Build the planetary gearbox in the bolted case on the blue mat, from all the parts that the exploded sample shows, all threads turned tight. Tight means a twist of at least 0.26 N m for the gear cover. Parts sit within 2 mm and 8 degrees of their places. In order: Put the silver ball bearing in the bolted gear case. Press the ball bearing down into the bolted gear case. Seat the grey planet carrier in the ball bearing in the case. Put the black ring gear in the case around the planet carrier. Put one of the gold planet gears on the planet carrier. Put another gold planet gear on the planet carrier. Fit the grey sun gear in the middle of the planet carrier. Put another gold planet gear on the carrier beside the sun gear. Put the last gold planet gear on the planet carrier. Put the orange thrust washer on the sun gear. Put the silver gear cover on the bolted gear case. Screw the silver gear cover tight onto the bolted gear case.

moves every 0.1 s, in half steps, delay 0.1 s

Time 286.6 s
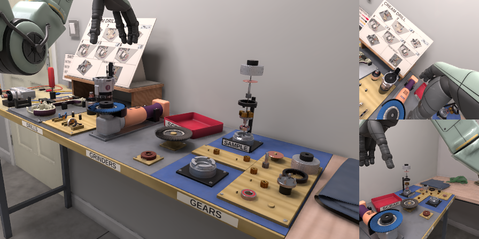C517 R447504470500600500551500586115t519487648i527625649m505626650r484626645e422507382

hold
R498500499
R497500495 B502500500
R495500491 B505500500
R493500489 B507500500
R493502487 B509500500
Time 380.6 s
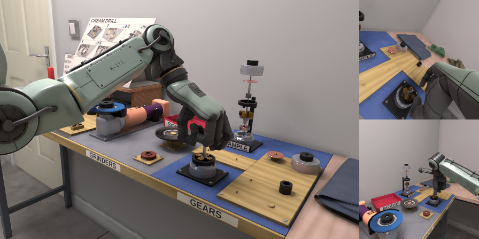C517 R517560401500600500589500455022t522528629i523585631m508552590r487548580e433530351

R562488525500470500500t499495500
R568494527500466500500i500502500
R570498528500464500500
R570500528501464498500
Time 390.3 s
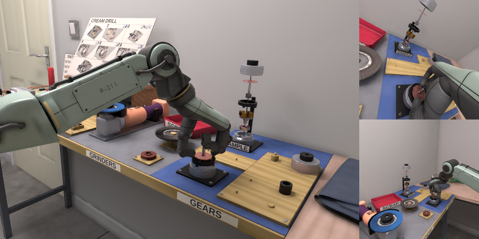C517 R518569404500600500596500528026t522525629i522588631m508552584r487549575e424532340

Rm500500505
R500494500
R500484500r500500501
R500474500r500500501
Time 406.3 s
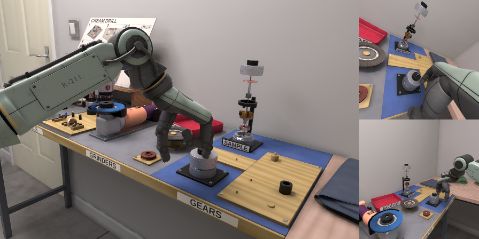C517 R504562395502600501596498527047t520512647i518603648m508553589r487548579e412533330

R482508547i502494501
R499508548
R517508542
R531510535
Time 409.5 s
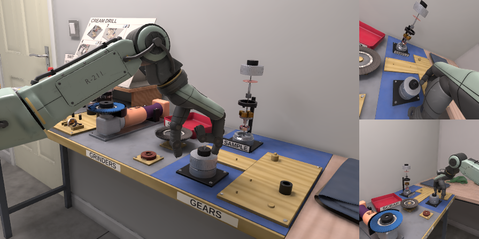C517 R513561398500600500596500528046t519512647i519601648m508553589r487548579e420533337

R502496501t500500499i500498497
R505494504t501504494i501494492
R508494509t501508486i502492486
R510496513t502510483i503491486
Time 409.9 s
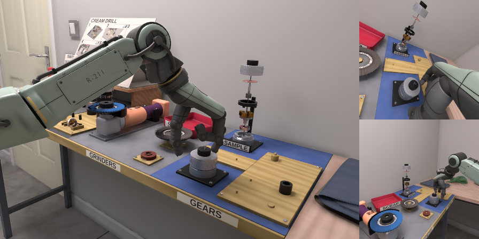C517 R514560398500600500596500527041t520514644i520596643m508553589r487548579e422533338

R511500514t502510487i502491490
R513504516t502505494i501496496
R511508514t501504498i501497499
R510512513t500501500i500497500
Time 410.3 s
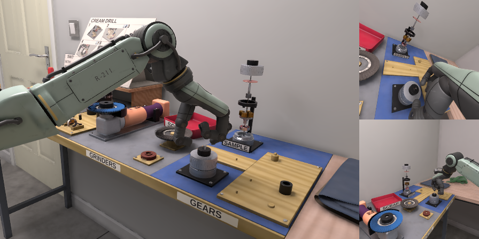C517 R516560402500600500596500528026t522525629i522587631m508553589r487548579e425532340

R508512512t500501500
R507512508t500501500
R505514504t500501499i500499499
R502518501t500505498i501495498m500500498r500500498
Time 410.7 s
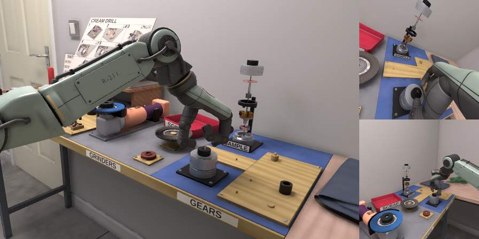C517 R518563404500600500596500528023t522527629i522584631m508553589r487548579e426532341

R500516500t500502500i500501500m500500501r500500501
R500512500i500501501m500500501r500500501
R498508499
hold
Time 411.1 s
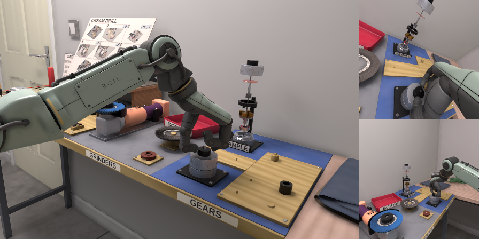C517 R518566404500600500596500528020t522529629i523584630m508552590r487548580e425532340

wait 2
Rt500503500i500496500
Rt500505500i500495500
Ri501495500
Ri500499500
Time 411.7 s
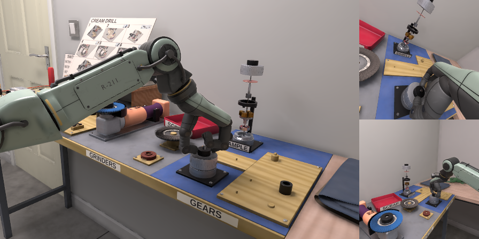C517 R518566404500600500596500528016t522532629i523581631m508553590r487548580e425532340

Rt500501499i501496498m500500499r500500499
Rt501509496i502489495m500500496r500500497
Rt502516493i503482491r500500496
Rt502518492i503481491m500500496
Rt502519492i504480491m500500496r500500496
Rm500500496
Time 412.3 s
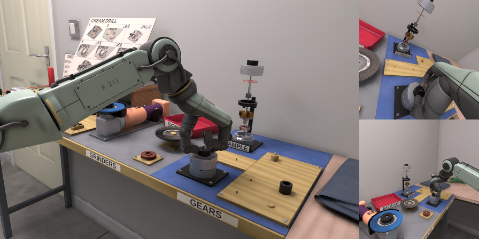C517 R518567404500600500596500528013t522534628i523579630m508553585r487548576e425532340

Rm500500496r500500497
Ri502480490m500500496r500501497
hold
R500500503500508500500m500500497r500501497
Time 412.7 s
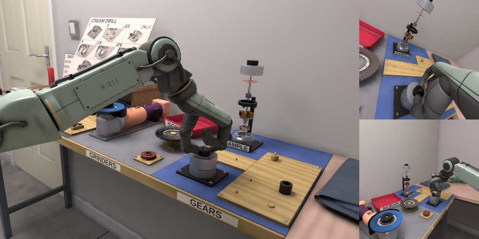C517 R518566404500600500596500527013t522534628i524579631m508553580r487549572e425532340

R500500500500522500500m500500497r500501497
R498500499500532500500
R498500499500536500500t504519492m500501498r500501498
R498500499500536500500
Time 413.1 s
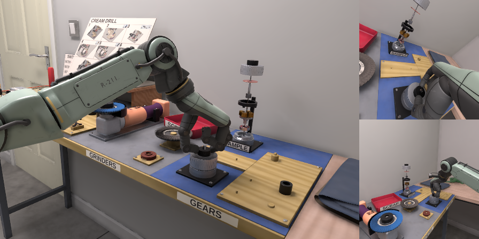C517 R518566404500600500599500510013t520534628i523578631m508553577r487550569e426532342

R498500499499536502500
R497500500499536502500
R497500500500536500500
R497500500500534500500
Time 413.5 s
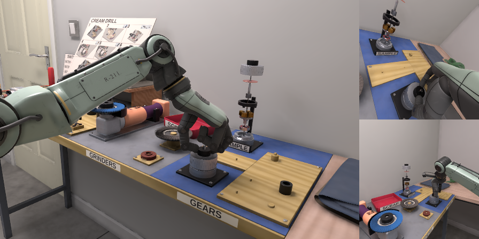C517 R518566404500600500599500483013t519534628i523578631m508554576r487551568e429532346

R497500500499534502500
R496500499499536502500
R496500499500536500500t508519492r500501499
R495500496499532502500
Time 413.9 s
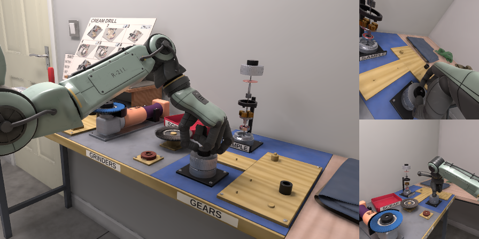C517 R518566404500600501591500458013t518534628i523578631m508554576r487551568e433530351

R498498499500488500500
hold
hold
R498500499
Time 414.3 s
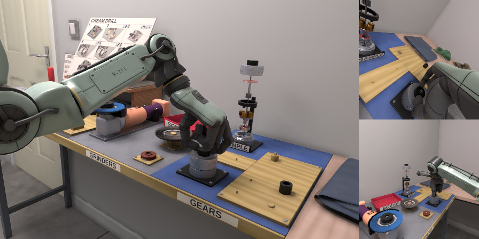C517 R518566404501600501592500461013t520534628i523579631m508554576r487552567e432531350

hold
R498500499500506500500
R498500499500516500500
R498500499499524502500
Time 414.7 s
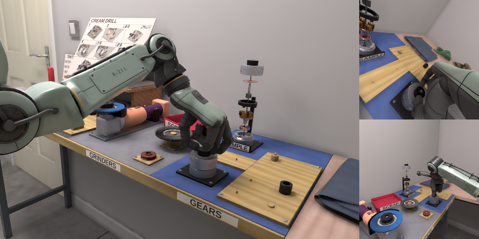C517 R518566404501600501591500459013t519534628i523579631m508554576r487552567e432530351

R497500497499528502500
R497500497500528500500
R495500496500528500500t511519491
R495500496499524502500
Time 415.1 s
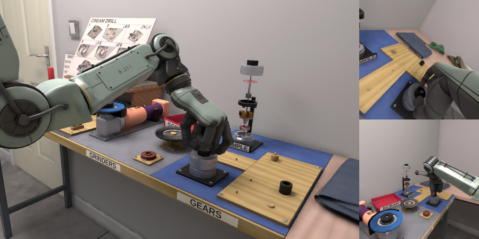C517 R518566405501600501582500443013t517534628i523579632m508554576r487552567e435529355

hold
hold
R492500494500514500500
R492500494500524500500
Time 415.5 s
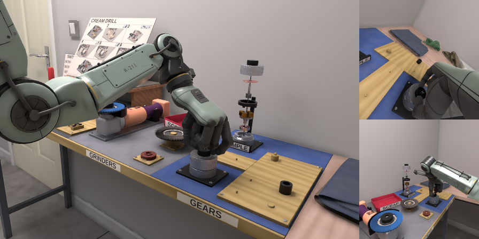C517 R518566405501600501578500437013t519534629i524579632m508554576r487552567e437528357

R492500494499526502500
R491500492499524502500
R488500493499518502500
Rt502518492
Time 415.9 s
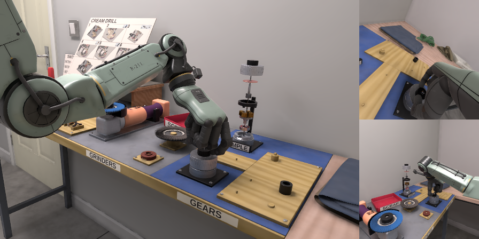C517 R519566405501600501567500426013t522534628i524578632m508554576r487552567e440527361

hold
hold
R497496497500500500500
hold
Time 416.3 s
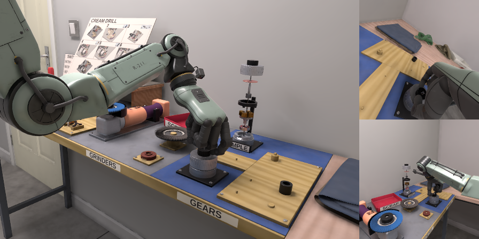C517 R519566405500600501566500425013t521534629i524578632m508554576r487552567e440527361

hold
hold
R498498499500500500500
hold
